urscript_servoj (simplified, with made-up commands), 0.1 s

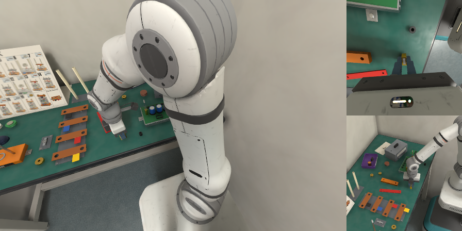R joints -35 10 125 0 45 -67, 383 225 26, 0 0 -100, -98 -20 0, 12. Torso joints 348. Camera -4 124 555, 60 -22 -77, -34 -94 0
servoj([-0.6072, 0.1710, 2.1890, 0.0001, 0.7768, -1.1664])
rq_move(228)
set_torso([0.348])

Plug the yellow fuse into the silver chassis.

servoj([-0.6073, 0.1634, 2.1844, 0.0001, 0.7891, -1.1662])
rq_move(255)
